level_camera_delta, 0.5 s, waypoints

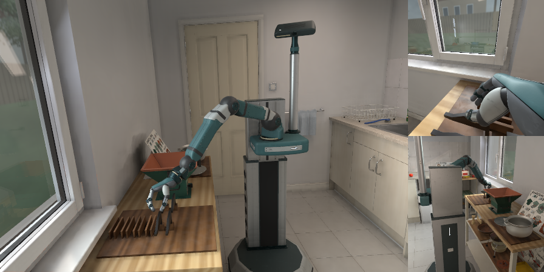R -229 530 975, -8 75 -65, -100 -7 5, 21, tips 15 29 124, 21 64 126, 4 64 125. Base. Camera 668, -1 23 97, 100 6 0

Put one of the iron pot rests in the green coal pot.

R500549502500500500500t500500500i500500500m500500500 B500500500
